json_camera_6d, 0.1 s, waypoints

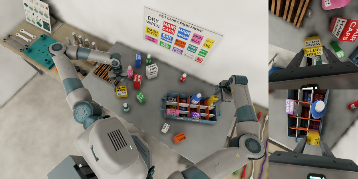R 566 69 1018, 3 43 90, 14 -90 42, 55. L -99 -4 1101, 7 71 70, 99 -12 2, 81. Base. Camera 1890, -3 -43 -90
{"right": {"position": [0.566, 0.069, 1.018], "rotation": [-0.990, -0.110, 0.087, 0.136, -0.897, 0.421], "gripper": 0.055}, "left": {"position": [-0.099, -0.004, 1.101], "rotation": [-0.101, -0.695, 0.712, 0.992, -0.124, 0.021], "gripper": 0.081}, "base": [0.000, 0.000, 0.000]}

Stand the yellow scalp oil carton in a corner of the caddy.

{"right": {"position": [0.566, 0.069, 1.018], "rotation": [-0.989, -0.117, 0.085, 0.143, -0.896, 0.420], "gripper": 0.061}, "left": {"position": [-0.098, -0.004, 1.101], "rotation": [-0.092, -0.695, 0.714, 0.994, -0.110, 0.020], "gripper": 0.080}, "base": [0.000, 0.001, 0.000]}
